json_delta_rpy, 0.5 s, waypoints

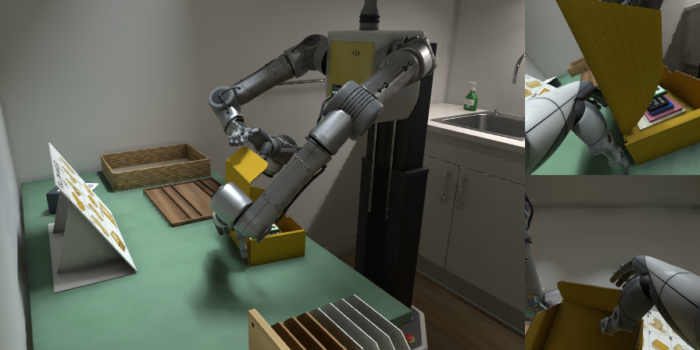R 545 87 1052, 76 56 -33, 43 -6 90, 75, tips 11 5 134, 25 97 135, 7 96 135, -11 97 131. L 624 182 851, -27 -14 -95, 7 98 -16, 104, tips 9 10 133, 25 -113 135, 7 -112 135, -12 -113 131. Base. Camera 1070 1127 1396, -46 -83 -33, -88 48 0

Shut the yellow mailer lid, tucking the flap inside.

{"right": {"position": {"x": -33.6, "y": 8.9, "z": 34.7}, "rotation": {"roll": 1.4, "pitch": 8.3, "yaw": 0.1}, "thumb": {"thumb_x": -0.1, "thumb_y": 0.1, "thumb_z": 0.0}, "index": {"index_x": 0.0, "index_y": 0.2, "index_z": 0.0}, "middle": {"middle_x": 0.0, "middle_y": 0.2, "middle_z": 0.0}, "ring": {"ring_x": 0.0, "ring_y": 0.2, "ring_z": 0.0}}, "left": {"position": {"x": -0.1, "y": -0.1, "z": 0.1}, "thumb": {"thumb_x": -0.2, "thumb_y": -0.4, "thumb_z": -0.1}, "index": {"index_x": 0.1, "index_y": -0.2, "index_z": 0.1}, "middle": {"middle_x": 0.0, "middle_y": -0.1, "middle_z": 0.0}, "ring": {"ring_x": 0.0, "ring_y": -0.1, "ring_z": 0.0}}, "base": {"forward": 0.0, "left": -0.1, "turn_left": 0.0}}
